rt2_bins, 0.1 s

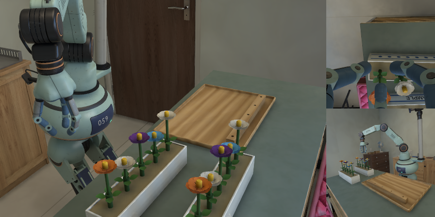R 333 -467 268, 1 0 -100, 51 86 1, 30, tips 0 -23 147, 20 11 147, -20 12 147. Base. Camera 918 -985 699, -44 77 -46, 87 48 -3

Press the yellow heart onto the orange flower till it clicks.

0 128 128 128 128 128 128 201 128 128 128 128 128 128 128 128 128 128 128 128
